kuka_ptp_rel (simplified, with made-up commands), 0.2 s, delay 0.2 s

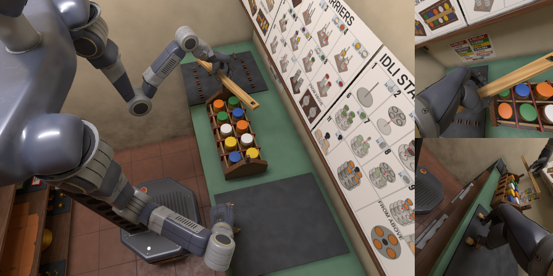R joints 24 5 17 92 37 -109 -126, 355 -289 67, 25 -1 -97, 2 100 0, 15, tips 15 25 125, 16 68 126, 6 43 74, -10 40 66, -21 39 59. L joints -8 15 20 110 1 -87 16, 492 235 204, 7 -25 -97, -92 -39 4, 25, tips 15 -27 124, 24 -67 125, 6 -67 125, -10 -42 56, -22 -42 51. Torso joints 754. Base. Camera 308 -485 944, 6 52 -85, 97 -22 -6

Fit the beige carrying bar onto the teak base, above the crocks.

R: GRIP(15.3)
L: PTP_REL {A1 -4.01, A2 0.85, A3 -3.83, A4 -1.08, A5 -1.00, A6 0.36, A7 0.77}
L: GRIP(10.8)
